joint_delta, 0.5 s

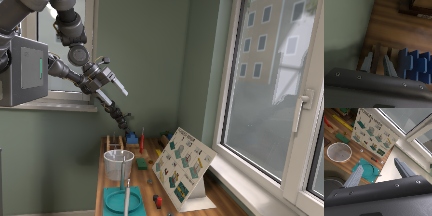R joints 132 24 -122 140 -59 -29 -37, 511 -157 463, 69 16 -70, 65 -58 50, 90. L joints 58 53 -119 37 -1 10 -71, 586 707 61, 59 16 -79, 12 -99 -10, 31. Torso joints 875. Base. Camera 564 -1027 580, 15 97 -16, 99 -14 10

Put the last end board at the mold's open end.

R500500500500500500500500 L497497501493501503501469
